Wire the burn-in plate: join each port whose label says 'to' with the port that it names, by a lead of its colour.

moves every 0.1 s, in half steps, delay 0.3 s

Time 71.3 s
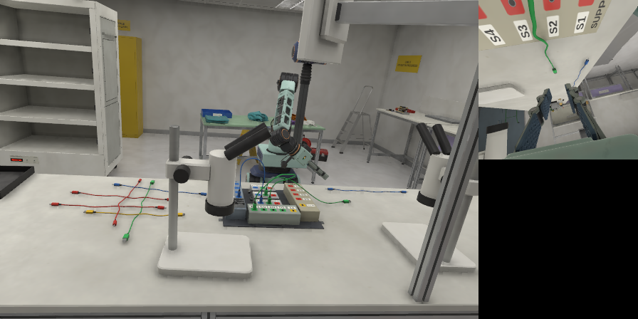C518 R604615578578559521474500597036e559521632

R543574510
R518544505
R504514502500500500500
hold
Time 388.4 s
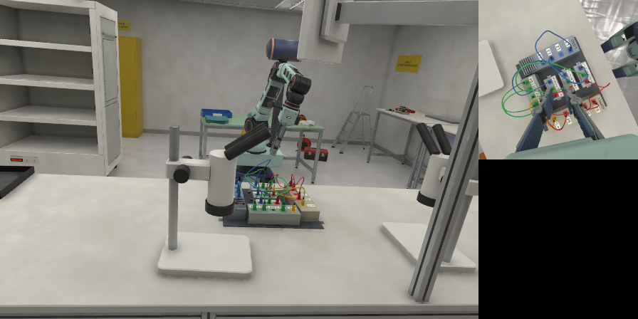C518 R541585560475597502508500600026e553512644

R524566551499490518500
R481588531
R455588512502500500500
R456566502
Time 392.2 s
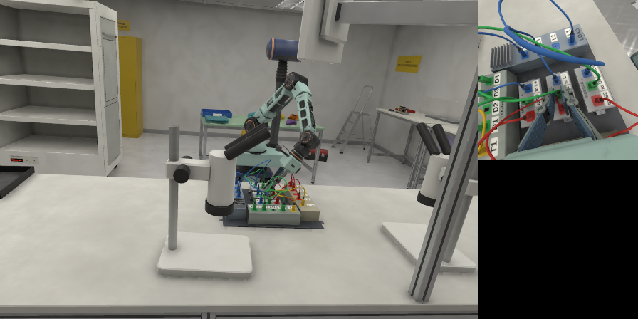C518 R542633569445583495491500600016e570522640

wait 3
R500504502
R502506502
R502508502
R502510502
R500512502502502500500
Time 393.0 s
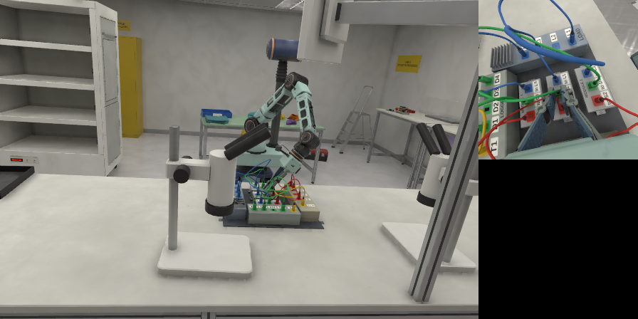C518 R542633569445583495491500600015e570522640

R500516502
R500518502
R500520502
R500502498500500500500
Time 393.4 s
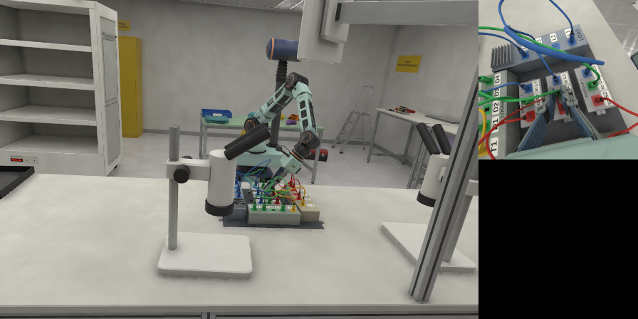C518 R542633569444583495492500600015e571522640

R500502500
hold
hold
hold
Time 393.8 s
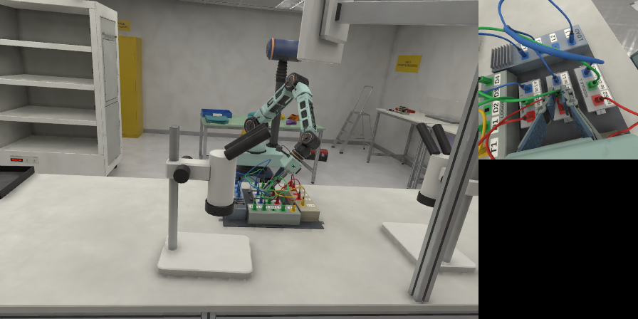C518 R542634569444582496492500600015e571523640

hold
R500502500502500500511
R500502502502500498500
hold
hold
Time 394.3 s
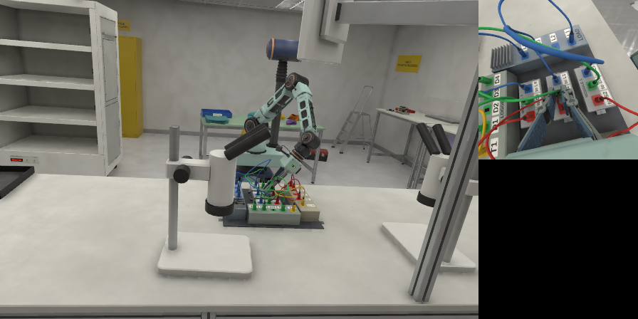C518 R542634569444582496492500600015e571522640

hold
hold
R502490500
R508478500498498500500
R514470501
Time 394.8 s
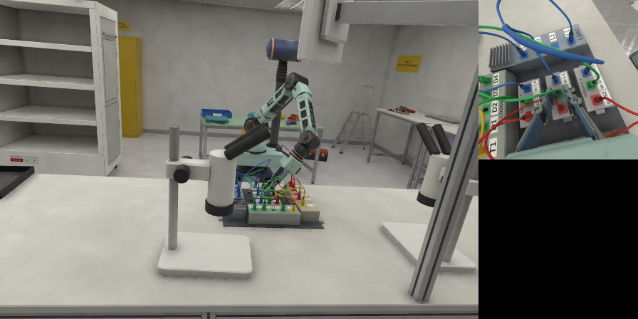C518 R542634570444583496492499600026e570522640

R520468503
R524464501
R526458501
R530454503
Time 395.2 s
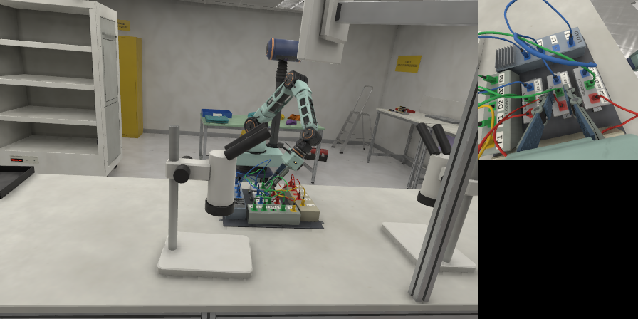C518 R544629570444583495491500600026e570520642

R532452503
R534450501
R536448502
R536450504
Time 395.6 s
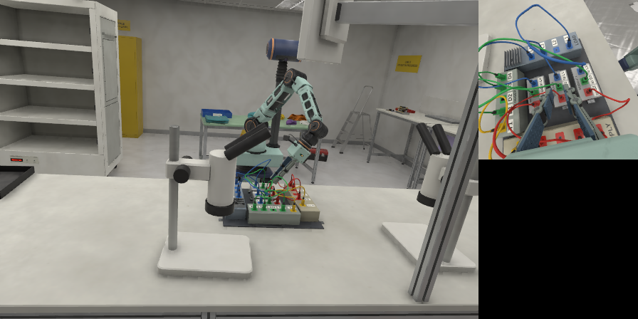C518 R550620570445583495491501600026e569518646

R530456503
R518474501
R506492500
hold
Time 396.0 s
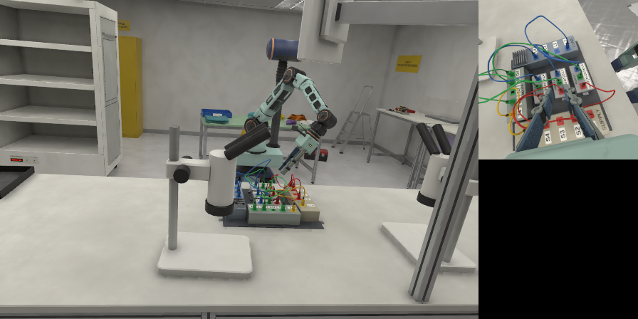C518 R557608571445583495491501600026e569516649

hold
R522472503
R548442506
R571436517
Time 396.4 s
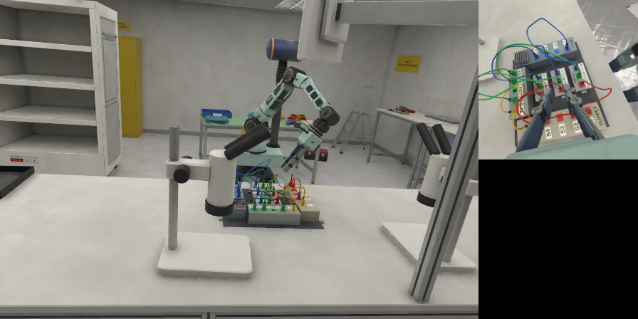C518 R559606571444583495491500600026e569515650

R585448528500500500540
R595460536500500502540
R596470540502500502540
R596478542502502500540
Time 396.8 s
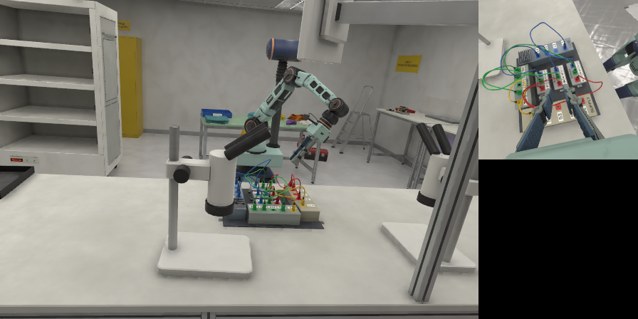C518 R570595574445583495491501600026e570515651

R598484544500502500533
R598490548500500500500
R598492550
R596492548
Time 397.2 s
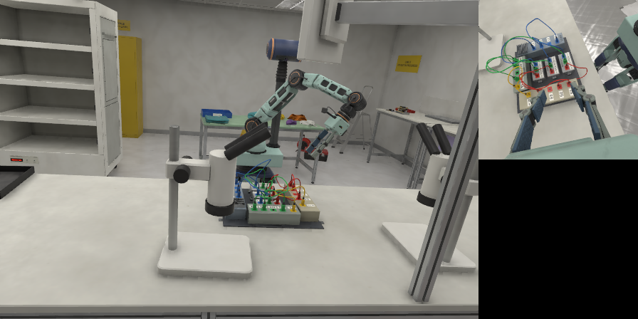C518 R590589582444583495492500600068e577518654

R592492544
R582494542
R567496533
R537498520
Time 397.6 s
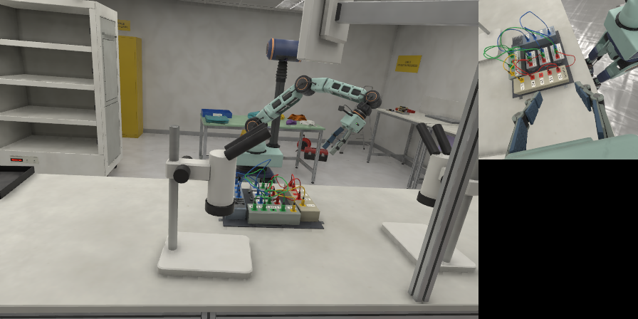C518 R609587591444583495492500600080e586525655

hold
hold
hold
hold
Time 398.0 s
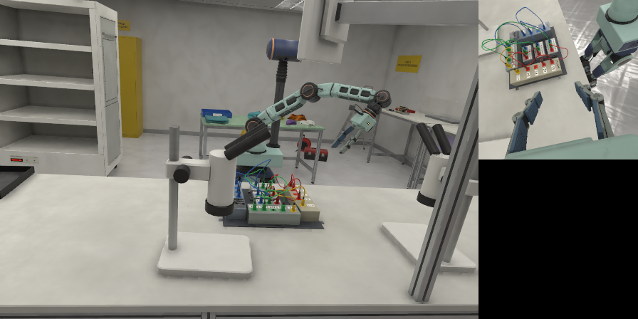C518 R623585598444583495492500600080e594533655

hold
hold
hold
hold
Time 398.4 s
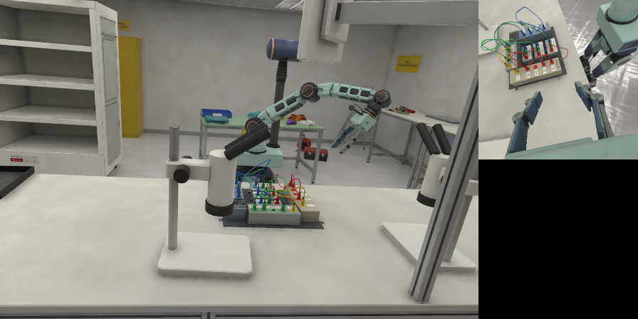C518 R623585598444583496492500600080e594533655

hold
hold
hold
hold
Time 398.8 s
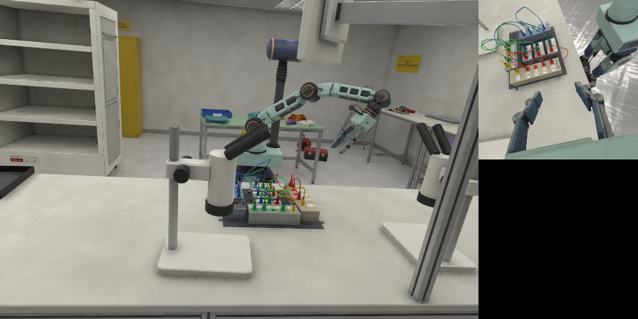C518 R623585598444583496492500600080e594533655

done
